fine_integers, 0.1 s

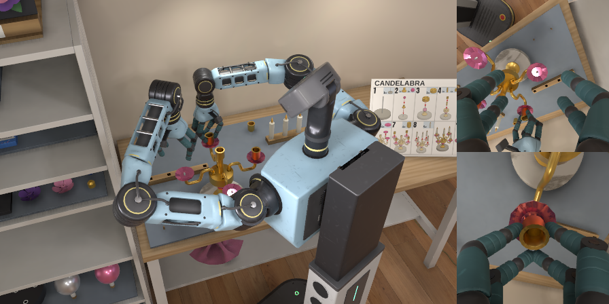R 513 10 214, -2 2 -100, 10 99 1, 22, tips 19 -18 130, 19 20 131, -19 5 127, -19 -5 126. L 382 222 359, 6 -9 -99, 81 58 0, 65, tips 18 40 131, 19 -41 131, -19 -40 131, -19 40 131. Base. Camera -499 751 1285, 57 -47 -68, -65 -76 -3
51325,990,21396,-1567,-31175,-237,2190,1863,-1766,12956,1857,2044,13097,-1857,517,12678,-1857,-482,12649,38244,22151,35926,13923,27106,-808,6483,1839,4047,13078,1857,-4056,13108,-1857,-4045,13117,-1857,4017,13112,0,0,0

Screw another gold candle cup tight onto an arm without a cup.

51694,847,21438,-1023,-31186,-215,1608,1863,-1866,12956,1857,2144,13097,-1857,1017,12678,-1857,-982,12649,38288,22146,35915,13924,27114,-814,6548,1883,4088,13073,1857,-4143,13106,-1857,-4015,13116,-1857,3994,13112,-11,3,1
